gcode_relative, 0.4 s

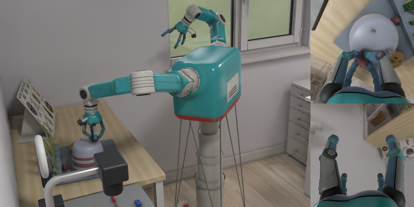R 329 -278 434, 64 1 -76, 53 72 46, 126, tips 0 -73 123, 72 0 123, 0 72 123, -72 0 123. L 343 558 162, 1 1 -100, 69 73 1, 18, tips 0 11 121, 11 0 122, 0 -20 122, -21 0 122. Base. Camera -674 1853 920, 44 -82 -35, -89 -46 -5

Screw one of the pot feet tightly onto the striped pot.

T2 G91 G1 X1.0 Y-0.1 Z0.9 A0.2 B0.3 C-29.7 S3.2
T2 M100 (thumb) 0.0 0.8 0.9
T2 M100 (middle) -1.0 0.0 0.0
T2 M100 (ring) -0.1 0.0 0.0
